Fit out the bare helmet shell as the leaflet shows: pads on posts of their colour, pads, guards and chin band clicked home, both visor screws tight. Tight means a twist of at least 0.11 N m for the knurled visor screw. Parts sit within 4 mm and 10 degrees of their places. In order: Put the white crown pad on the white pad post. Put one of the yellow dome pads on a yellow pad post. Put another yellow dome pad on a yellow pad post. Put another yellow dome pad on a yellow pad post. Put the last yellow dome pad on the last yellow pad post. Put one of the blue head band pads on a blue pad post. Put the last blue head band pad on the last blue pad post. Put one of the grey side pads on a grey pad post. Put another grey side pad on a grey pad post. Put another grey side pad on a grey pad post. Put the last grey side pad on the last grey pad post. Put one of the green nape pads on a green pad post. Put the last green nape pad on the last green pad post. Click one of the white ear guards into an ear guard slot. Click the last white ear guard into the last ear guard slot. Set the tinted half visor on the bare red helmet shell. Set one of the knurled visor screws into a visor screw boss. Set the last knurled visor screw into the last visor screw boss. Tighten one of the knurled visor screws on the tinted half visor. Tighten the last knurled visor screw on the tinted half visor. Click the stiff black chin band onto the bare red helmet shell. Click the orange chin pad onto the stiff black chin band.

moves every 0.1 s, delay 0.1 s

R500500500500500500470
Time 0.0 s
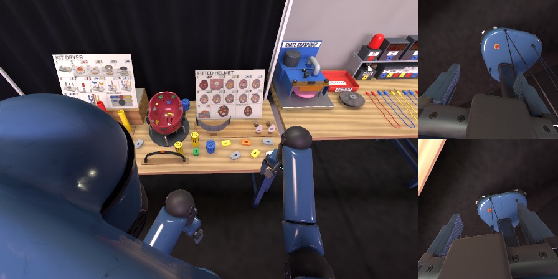C550 R559670340500600500578500438094e552635264 L479692303500600500578500437094e442643232 E539551

R507501496502499500500
R517504489505497501500
R526505479508494501500
R533504469511492500500
R536502462511493499500
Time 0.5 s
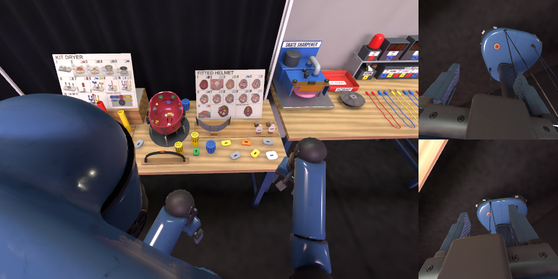C551 R567672333499600509582507443064e555641256 L479692303500600500578500437094e442643232 E539551

R537501458508496498500
R537500457506500496500
R537500456504502494500
R536501456503504494500
R536501455502505493500
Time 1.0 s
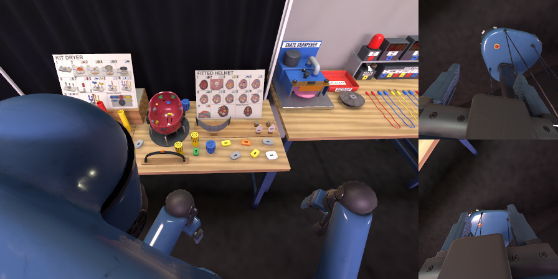C550 R588672310505597523585509447064e558652233 L479692303500600500578500437094e442643232 E539551

R535500457502505493500
R531499461502504493500
R524499466502503494500
R517497472501502495500
R510497482501501496500
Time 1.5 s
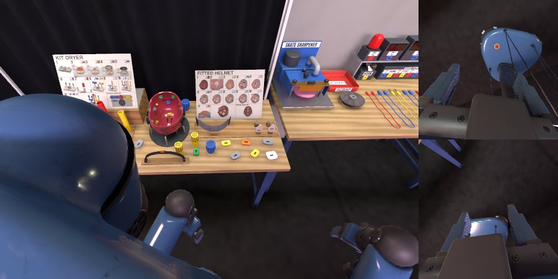C550 R604672288517595527581502442064e554655216 L479692303500600500578500437094e442643232 E539551

R504499493
hold
hold
hold
hold
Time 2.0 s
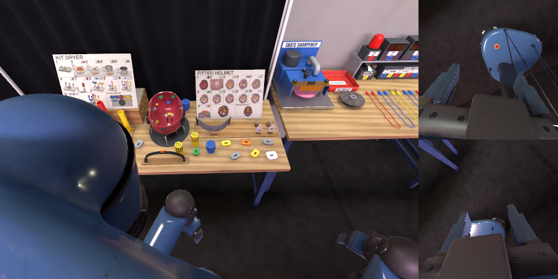C550 R606671285520594528581500441064e553656212 L479692303500600500578500437094e442643232 E539551

B501501501
B504504504
B508507508
B513511512
B517515516
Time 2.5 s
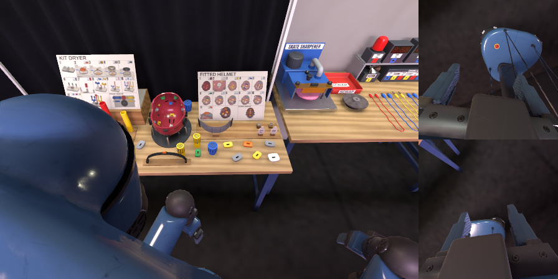C550 R606671286520594528581500441064e553656213 L479692303500600501578500437094e442644233 E539551

B520519520
B523522523
B526525526
B529528529
B532531532
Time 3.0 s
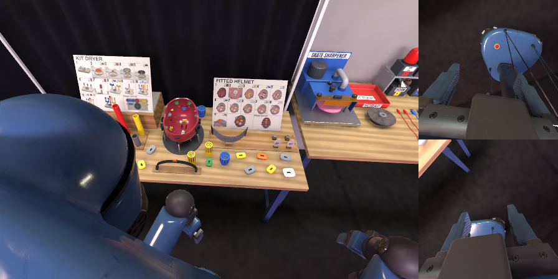C550 R605671285520594528581500441064e553656210 L479692303500600500578500437094e442643231 E539551

B535533534
B537535536
B538537538
B539539540
B540540541
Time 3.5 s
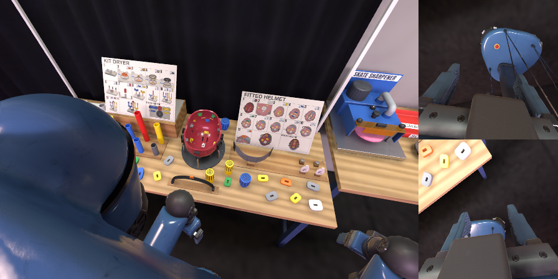C550 R605671285520594528581500441064e552656209 L479692303500600500578500437094e442643230 E539551

B541540542
B542541543
B542541542
B541540541
B540539541
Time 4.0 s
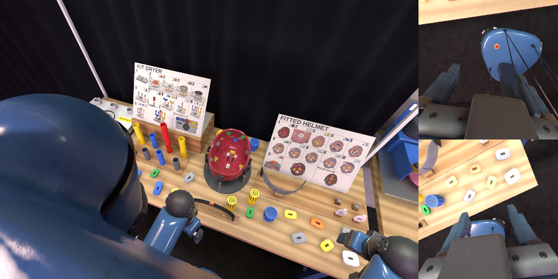C550 R605671285520594528581500441064e552656208 L479692303500600500578500437094e442643230 E539551

B539538540
B538536538
B536534536
B534533534
B532531531
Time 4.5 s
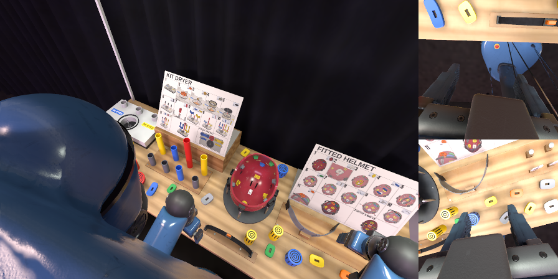C551 R606671285520594528581500441064e553656209 L479692303500600500578500437094e443643230 E539551

B529527529
B526524526
B522521522
B519518519
B515514515
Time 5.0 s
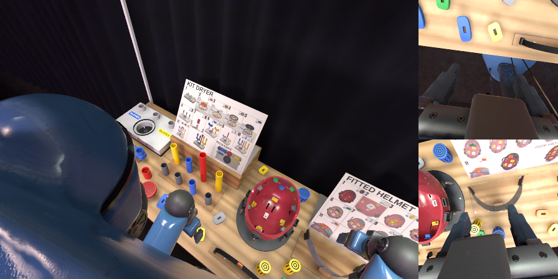C551 R606671285520594528581500441064e553656210 L479692302500600500578500437094e442643230 E539551

B512511511
B508507507
B504503504
hold
hold
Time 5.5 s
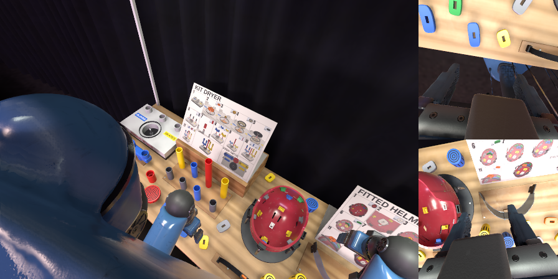C551 R606671285520594528581500441064e553656212 L479693302500600500578500437094e442643231 E539551

hold
hold
hold
hold
R500502500 L500502500
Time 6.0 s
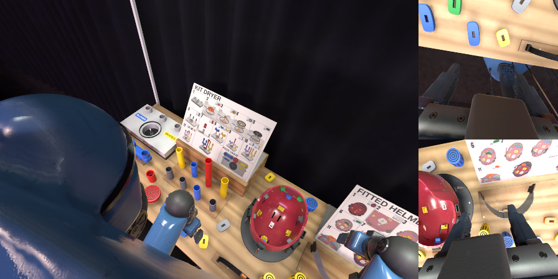C550 R606671285520594528581500441064e553656213 L479692303500600500578500437094e442643232 E539551

R500507499e500508500 L500507499e500508500
R500514499e501516501 L500514499e500516500
R500520500e500520500 L500520500e500521500
R500524501e499520498 L500524501e500520500
R500525500e498520498 L500524501e500520500
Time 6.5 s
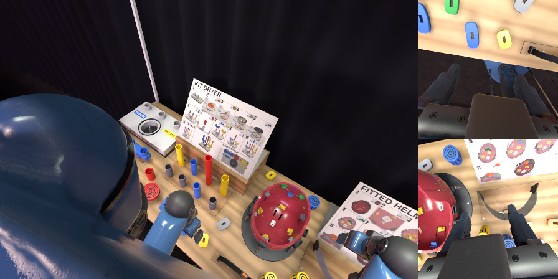C550 R606672285520594528581500441064e552655213 L479693303500600500578500437094e442642232 E539551

R500521500e500520499 L500521500e500520500
R500519500e500520500 L500519500e500520500
R500519500e500520500 L500519500e500520500
R500519500e500520500 L500519500e500520500
R500520500e500520500 L500520500e500520500
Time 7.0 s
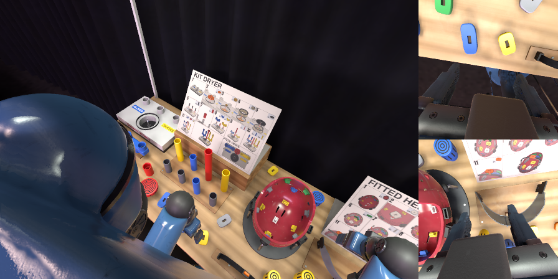C550 R606673285520594528581500441064e552655212 L479694303500600500578500437094e442642232 E539551

R500519500e500520500 L500520500e500520500
R500519500e500520500 L500519500e500520500
R500519500e500520500 L500519500e500520500
R500519500e500520500 L500519500e500520500
R500516500e501520502 L500516500e500520500
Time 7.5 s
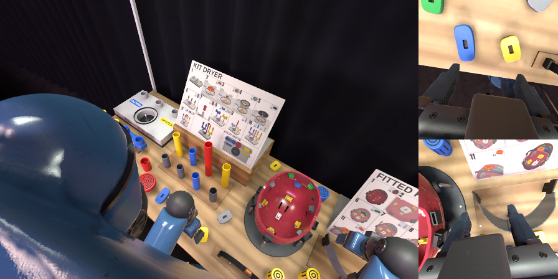C550 R606673285520594528581500441064e552655212 L479694303500600500578500437094e442642232 E539551

R500510500e502517503 L500510500e500517501
hold
hold
hold
hold
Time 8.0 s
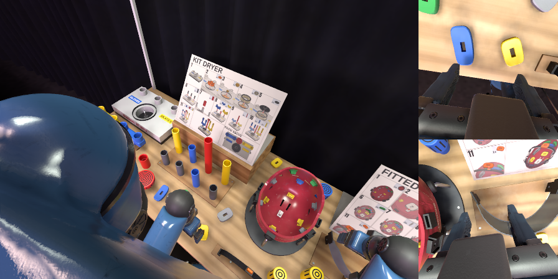C550 R606671285520594528581500441064e553656213 L479692303500600500578500437094e442644232 E539551

hold
E497501
E480505
E450511
E416519
E389525
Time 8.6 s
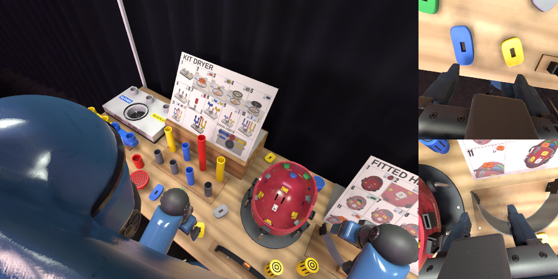C552 R601671294518594529585500448064e554655217 L473692301500600500583500444094e442643228 E534552

E376528
E380527
E400522
E434515
hold
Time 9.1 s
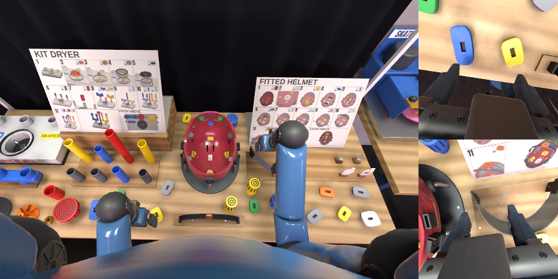C559 R545668343498594534600500507064e551653254 L437689276500600500600500502094e454641198 E499560

hold
hold
hold
hold
hold
R515503500498506501500
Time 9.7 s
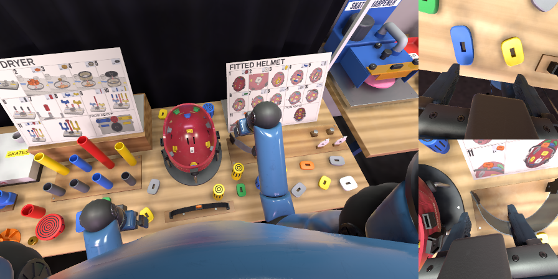C561 R532668349494594534598500518064e548652260 L432689269500600500599500514094e458640194 E492561

R531506499496513502500
R543508493494518505500
R550508485493523507500
R554506479494525508500
R554505476495526508500
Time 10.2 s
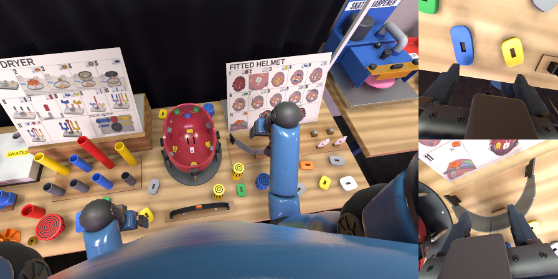C561 R550671345495596527599508491064e550652259 L432689269500600500599500514094e458640194 E492561

R555506475496527507500
R556507476497526505500
R557509477497525504500
R557510478497524503500
R557511478496523501500
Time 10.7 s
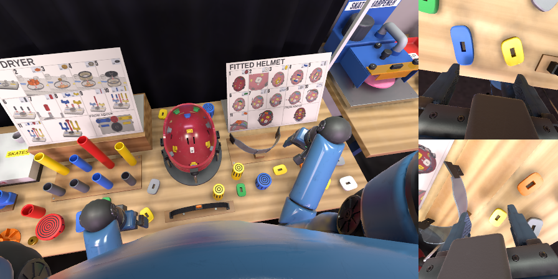C561 R580675332494597523581518445064e551653255 L432689269500600500599500514094e458640194 E492561

R557513477495522500500
R556514477494521500500
R556514477493520500500
R554514476492518499500
R549513477492515500500
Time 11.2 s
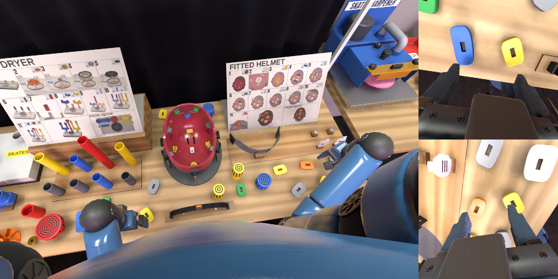C561 R612682320499599515551513415064e557652260 L432689269500600500599500514094e458640194 E492561

R542512480492513500500
R534511483492510500500
R524511488494507500500
R516511493496504500500
R508506497
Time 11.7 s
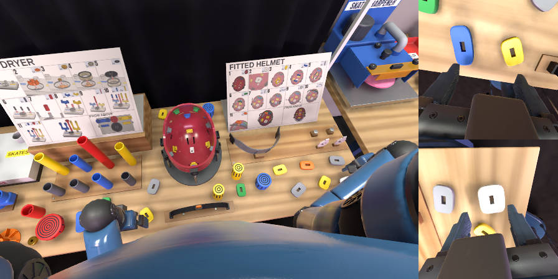C561 R632689309500600502531502405064e568650265 L432689269500600500599500514094e458640194 E492561

hold
hold
R499511500500501500500
R500521500
R500521501
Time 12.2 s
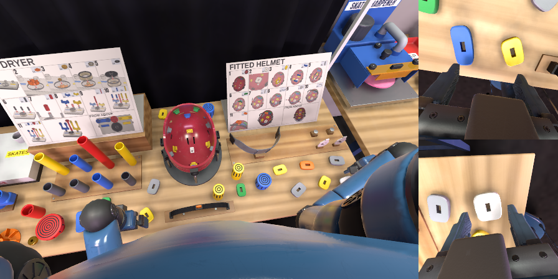C561 R635693309500600500529500404064e569650265 L432689269500600500599500514094e458640194 E492561

R500515501
R500508500
hold
hold
hold
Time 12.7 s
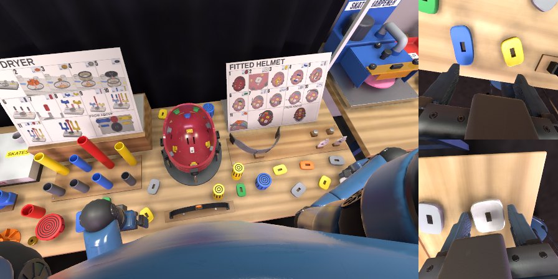C561 R635700309500600500529500404064e568650265 L432689269500600500599500514094e458640194 E492561

hold
R500500500500500500460
R500500500500500500460
R500500500500500500460
hold
R500499500500500500460
R500500500500500500490
R499498500500500500490
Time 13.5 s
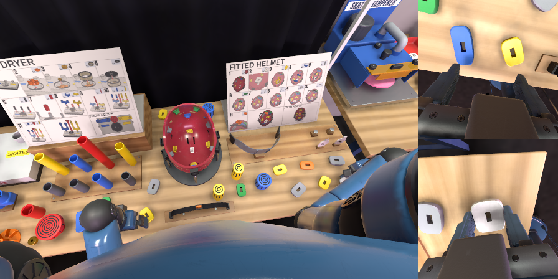C561 R635700309500600500529500404051e568650265 L432689269500600500599500514094e458640194 E492561

R496490502501500500490
R491483506503499501500
R478481515508496502500
R464481524512493502500
R454481530514490503500
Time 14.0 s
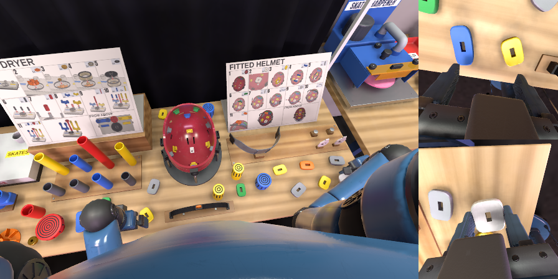C561 R629694312499600506531506405051e566651264 L432689269500600500599500514094e458640194 E492561

R450479533515488503500
R448477532515486502500
R448475530514485502500
R447474528513483502500
R446474525512482502500
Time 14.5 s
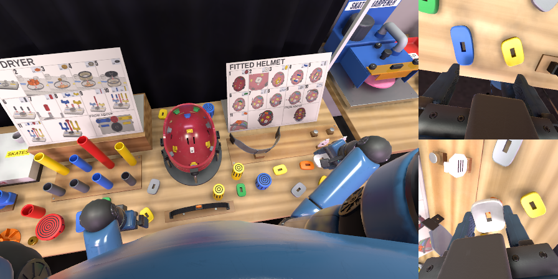C561 R602681329491595531552531420051e555652257 L432689269500600500599500514094e458640194 E492561

R444474521511482502500
R443474519511482502500
R443475515510481501500
R442475512509480501500
R440476508509479501500
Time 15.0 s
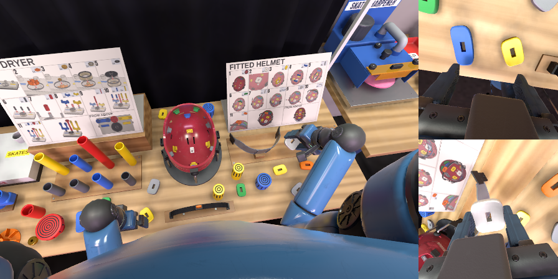C561 R572667340476587544574546450051e550653253 L432689269500600500599500514094e458640194 E492561

R439477505508479500500
R439479502507478500500
R438481500507478500500
R437484497506478499500
R437488495504478499500
